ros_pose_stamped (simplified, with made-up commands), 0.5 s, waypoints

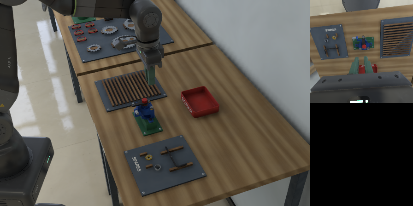R 525 182 187, 0 0 -100, -41 91 0, 16. Base. Camera 662 -853 941, -9 77 -63, 100 8 -5
pose: {position: {x: 0.5247, y: 0.1824, z: 0.1866}, orientation: {x: 0.208, y: -0.978, z: -0.002, w: 0.000}}
gripper: {position: 0.0155}
base: {forward: 0.0000, left: 0.0000, turn_left: 0.000}

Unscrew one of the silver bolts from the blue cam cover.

pose: {position: {x: 0.5248, y: 0.1821, z: 0.1282}, orientation: {x: 0.184, y: -0.983, z: -0.002, w: 0.000}}
base: {forward: 0.0000, left: 0.0001, turn_left: 0.000}
